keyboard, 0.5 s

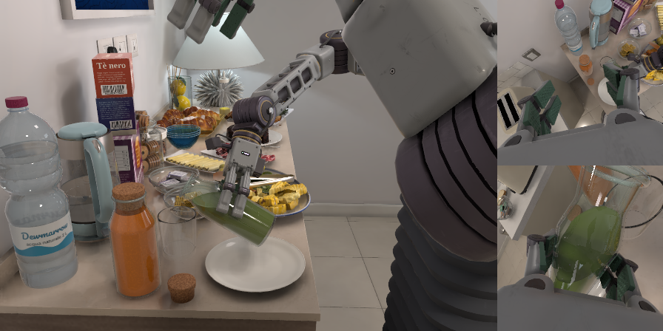R -45 383 751, -25 73 -64, -23 59 77, 76. L -56 16 577, -52 83 20, 37 0 93, 84. Camera 489, 0 35 94, 100 0 0

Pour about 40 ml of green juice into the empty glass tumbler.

R> d4 f2 s1 k1 l8 x10
